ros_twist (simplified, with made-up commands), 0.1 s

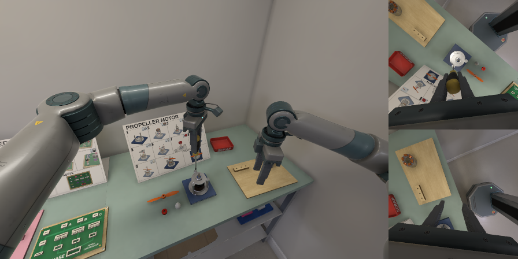R 468 -343 188, 0 0 -100, -94 35 0, 56. L 617 -126 236, 0 0 -100, -82 57 0, 29. Base. Camera 143 -21 668, 80 -17 -57, -20 -98 0

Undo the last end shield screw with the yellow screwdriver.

right_twist: {linear: {x: 0.000, y: 0.000, z: 0.000}, angular: {x: 0.00, y: 0.00, z: 0.00}}
right_gripper: {position: 0.056}
left_twist: {linear: {x: -0.001, y: 0.002, z: -0.028}, angular: {x: 0.00, y: 0.00, z: -0.29}}
left_gripper: {position: 0.019}
cmd_vel: {linear: {x: 0.000, y: 0.000}, angular: {z: 0.00}}
